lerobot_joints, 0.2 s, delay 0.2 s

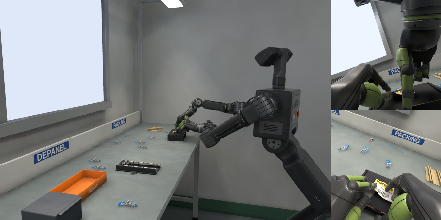R joints 71 21 -61 61 76 -62 16, 636 -54 59, -19 33 -93, 92 39 -4, 40, tips 15 8 125, 15 83 125, 6 44 75, -10 40 66, -21 39 60. L joints 54 3 -79 76 -38 -88 109, 632 -9 70, 83 8 -55, -47 -42 -78, 0, tips 15 -37 125, 17 -51 126, 6 -45 62, -10 -43 56, -22 -42 51. Torso joints 383. Base. Camera -273 1454 444, 57 -81 -14, -82 -57 1
{"right_j1.pos": 70.6, "right_j2.pos": 20.8, "right_j3.pos": -60.6, "right_j4.pos": 61.3, "right_j5.pos": 75.9, "right_j6.pos": -61.5, "right_j7.pos": 15.8, "right_grip.pos": 42, "right_thumb_x.pos": 15.4, "right_thumb_y.pos": 8.3, "right_thumb_z.pos": 124.6, "right_index_x.pos": 15.2, "right_index_y.pos": 83.2, "right_index_z.pos": 125.3, "right_middle_x.pos": 6.4, "right_middle_y.pos": 43.8, "right_middle_z.pos": 74.5, "right_ring_x.pos": -9.8, "right_ring_y.pos": 40.2, "right_ring_z.pos": 65.7, "right_little_x.pos": -21.3, "right_little_y.pos": 39.2, "right_little_z.pos": 59.6, "left_j1.pos": 54.3, "left_j2.pos": 3.0, "left_j3.pos": -79.0, "left_j4.pos": 76.4, "left_j5.pos": -38.2, "left_j6.pos": -88.4, "left_j7.pos": 108.9, "left_grip.pos": 0, "left_thumb_x.pos": 15.2, "left_thumb_y.pos": -37.0, "left_thumb_z.pos": 124.7, "left_index_x.pos": 16.6, "left_index_y.pos": -51.0, "left_index_z.pos": 125.5, "left_middle_x.pos": 6.3, "left_middle_y.pos": -45.0, "left_middle_z.pos": 62.5, "left_ring_x.pos": -10.4, "left_ring_y.pos": -43.3, "left_ring_z.pos": 55.7, "left_little_x.pos": -22.0, "left_little_y.pos": -42.1, "left_little_z.pos": 51.1, "t1.pos": 382.5, "forward.pos": 0.0, "left.pos": 0.0, "turn_left.pos": 0.0}

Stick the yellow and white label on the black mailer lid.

{"right_j1.pos": 70.3, "right_j2.pos": 20.3, "right_j3.pos": -61.0, "right_j4.pos": 60.0, "right_j5.pos": 76.1, "right_j6.pos": -62.2, "right_j7.pos": 15.3, "right_grip.pos": 45, "right_thumb_x.pos": 15.4, "right_thumb_y.pos": 8.3, "right_thumb_z.pos": 124.8, "right_index_x.pos": 13.3, "right_index_y.pos": 89.9, "right_index_z.pos": 125.3, "right_middle_x.pos": 6.4, "right_middle_y.pos": 43.8, "right_middle_z.pos": 74.6, "right_ring_x.pos": -9.8, "right_ring_y.pos": 40.3, "right_ring_z.pos": 65.7, "right_little_x.pos": -21.0, "right_little_y.pos": 39.1, "right_little_z.pos": 58.9, "left_j1.pos": 53.8, "left_j2.pos": 4.5, "left_j3.pos": -78.8, "left_j4.pos": 79.9, "left_j5.pos": -38.4, "left_j6.pos": -89.9, "left_j7.pos": 107.7, "left_grip.pos": 20, "left_thumb_x.pos": 14.9, "left_thumb_y.pos": -21.1, "left_thumb_z.pos": 123.3, "left_index_x.pos": 15.0, "left_index_y.pos": -65.3, "left_index_z.pos": 126.0, "left_middle_x.pos": 6.3, "left_middle_y.pos": -44.0, "left_middle_z.pos": 68.0, "left_ring_x.pos": -10.3, "left_ring_y.pos": -41.2, "left_ring_z.pos": 63.0, "left_little_x.pos": -21.8, "left_little_y.pos": -40.2, "left_little_z.pos": 55.5, "t1.pos": 382.2, "forward.pos": 0.0, "left.pos": 0.1, "turn_left.pos": 0.0}
